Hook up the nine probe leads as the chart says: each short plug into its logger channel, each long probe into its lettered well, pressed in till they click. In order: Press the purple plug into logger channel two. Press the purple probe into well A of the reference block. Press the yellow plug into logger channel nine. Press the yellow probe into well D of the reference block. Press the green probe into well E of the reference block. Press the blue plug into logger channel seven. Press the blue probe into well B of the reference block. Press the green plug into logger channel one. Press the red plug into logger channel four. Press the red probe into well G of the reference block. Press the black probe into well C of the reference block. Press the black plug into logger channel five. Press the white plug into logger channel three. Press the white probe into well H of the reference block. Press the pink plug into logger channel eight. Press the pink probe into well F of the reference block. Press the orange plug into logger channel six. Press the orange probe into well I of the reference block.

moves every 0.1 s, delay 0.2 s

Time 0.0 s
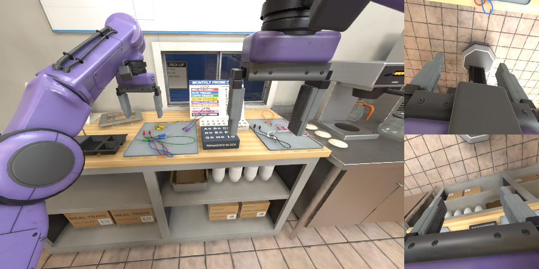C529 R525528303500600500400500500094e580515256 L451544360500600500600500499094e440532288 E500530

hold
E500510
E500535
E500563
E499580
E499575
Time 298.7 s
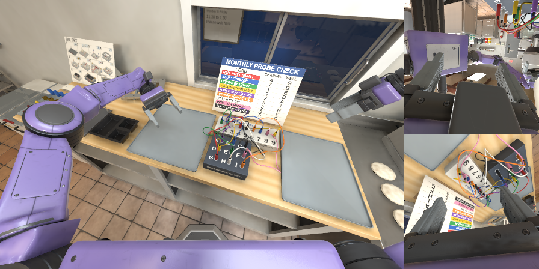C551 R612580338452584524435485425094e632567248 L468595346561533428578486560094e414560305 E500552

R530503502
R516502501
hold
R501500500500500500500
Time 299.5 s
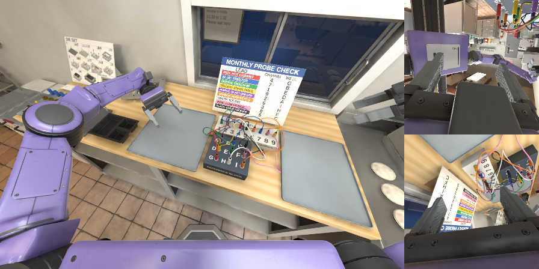C551 R628581340449580530439490421094e632566249 L468595346561533428578486560094e414560305 E500552

hold
hold
hold
hold
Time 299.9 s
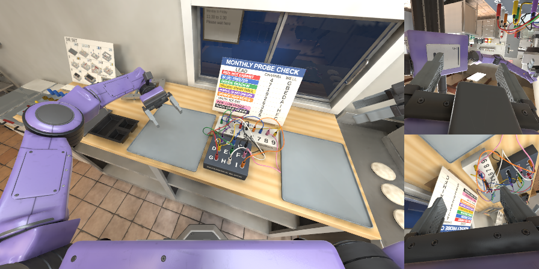C551 R628581340449581530439490421094e632566249 L468595346561533428579486560094e414560305 E500552

hold
hold
hold
hold
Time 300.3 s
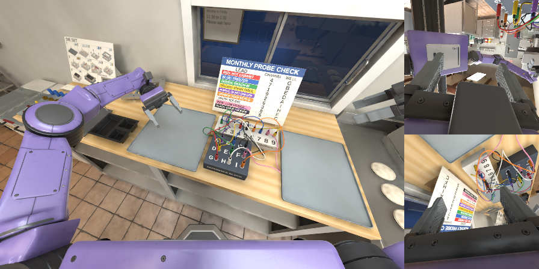C551 R628581340449581530439490421094e632566249 L468595346561533428579486560094e414560305 E500552

done
